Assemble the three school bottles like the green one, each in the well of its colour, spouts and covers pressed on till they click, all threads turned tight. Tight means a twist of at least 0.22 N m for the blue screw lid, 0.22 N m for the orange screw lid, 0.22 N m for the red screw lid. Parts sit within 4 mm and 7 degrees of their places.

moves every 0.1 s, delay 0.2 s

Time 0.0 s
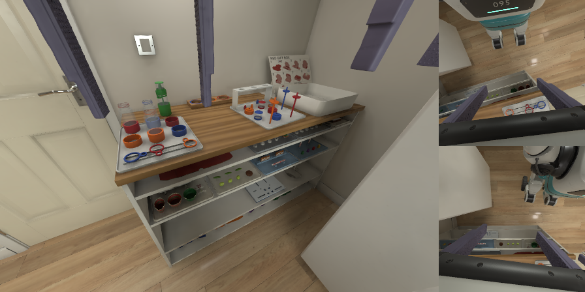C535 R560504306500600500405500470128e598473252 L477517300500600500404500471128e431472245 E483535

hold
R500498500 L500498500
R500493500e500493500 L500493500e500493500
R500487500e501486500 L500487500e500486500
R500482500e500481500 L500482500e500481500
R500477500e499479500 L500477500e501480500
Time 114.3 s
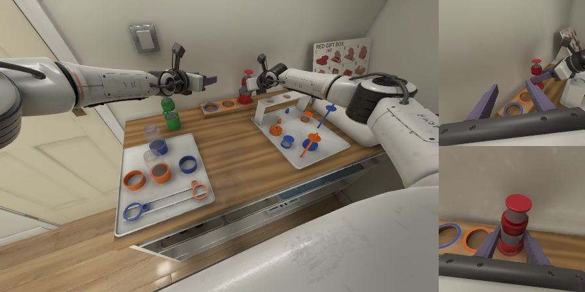C549 R535596437475561575595500531057e583540320 L486564405539531587591500459072e433517281 E480549

hold
hold
hold
hold
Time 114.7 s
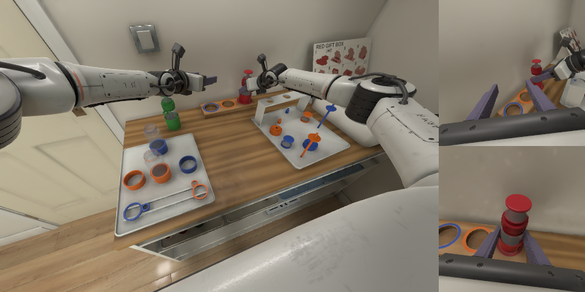C549 R535596437475562575595500531057e583540320 L486564405539531587591500459072e433517281 E480549

R500499500
R501495495 L497497496500501500500
R505488486 L491491488500502500500
R504478477 L483489477500504500500
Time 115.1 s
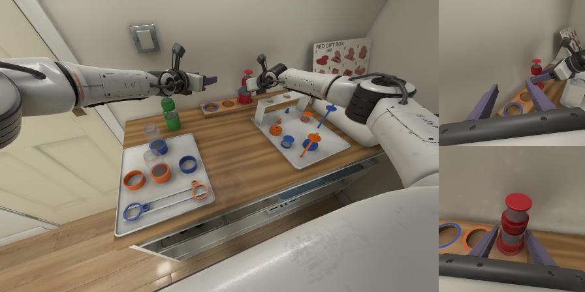C549 R535596436475562574595501531070e584540319 L486564404540531586591500458072e432517281 E480549

R499468471499499499500e527479489 L475493465499506500500
R487465466496499499500 L468498457500507500500
R471466462494499499500 L465502452500508500500
R461469460494499498500 L465504450500509500500
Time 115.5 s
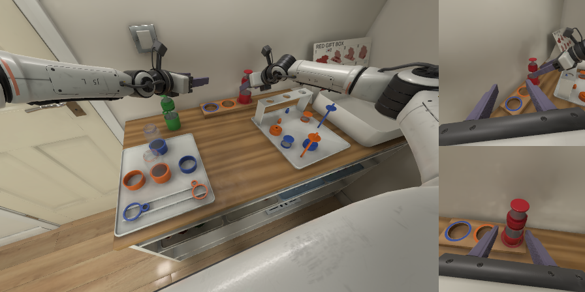C549 R533583424475564573595501532070e595532315 L475561390546532583588500452072e412509273 E480549

R458473459494499497500 L464507449499509500500
R457476457494498497503 L464508449499509500500
R455478456494498498500e484483506 L463508450500509500500e446567445
R455480457494499498500e478481507 L461509450500509500500e461564442
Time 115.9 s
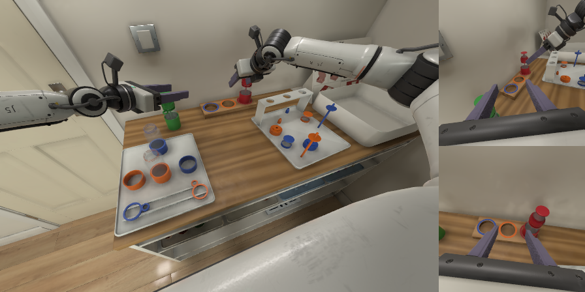C549 R518572408476570568594500533070e594527315 L461562371555532577582500442072e391516260 E480549

R455482456494499498500e474481508 L459510450500508500500
R456484455494498498500e470483508 L462510450500509500500
R456485455494498498500e467483507 L463510450500509500500
R455487456494499498500e463484506 L462511450500509499500
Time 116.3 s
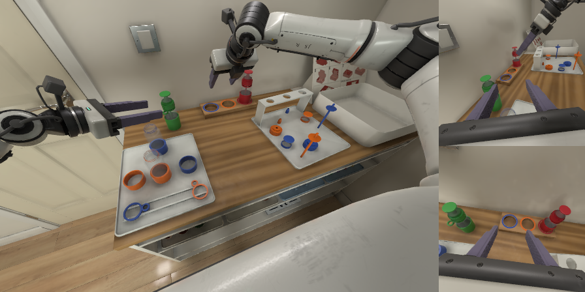C549 R498563388477576561594500535073e585519318 L444566349564532570574500433072e372540236 E480549

R455488455494499498500e460484504 L461512450500509499500
R455491455494498498500e458485502 L461512450500509500500
R455493455494498498500e456486499 L461511451500509500500
R455496454494499498500 L461511451500509500500
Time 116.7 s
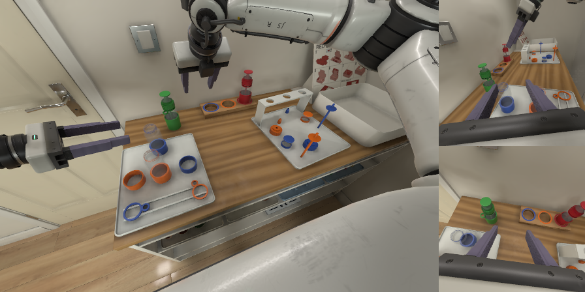C549 R475557366479582553593500537073e564510321 L425572324573532561564500423072e367546209 E480549

R454498454494499498500 L460511451499508500500
R454502454494498498500 L460510454499508499500
R454507455495498498500 L463509458500508499500
R455513456495499498500 L469507466500507500500
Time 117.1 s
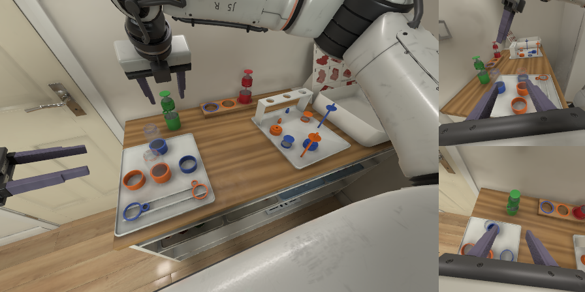C549 R457556348481587546592500538073e548506319 L410575306579532553555500417072e367543198 E480549

R457520456494499498500 L476505476500505500500
R460528459494498498500 L485503487
R464537463495498498500 L494502495499501500500
R470546470495498498500
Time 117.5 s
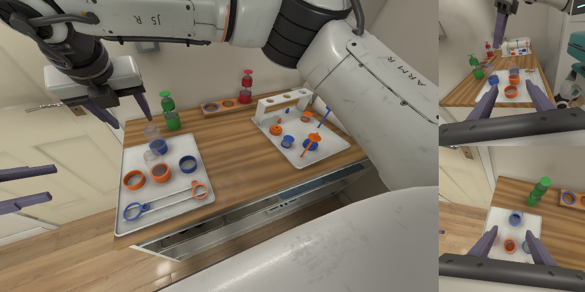C549 R438563328483591538592500540073e526507313 L398578293583531546548501412072e367541193 E480549

R478554478495498498500
R486556485495499498500
R492552491496499499500 L500500500
R496542495497499500500
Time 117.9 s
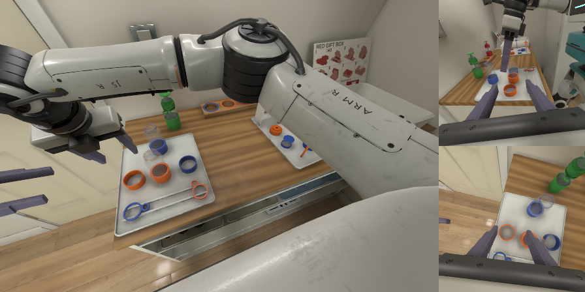C549 R426585315487595530591499542073e510517307 L397578292583532545548500412072e367541193 E480549

R499531498
R500519500
R500508500
hold
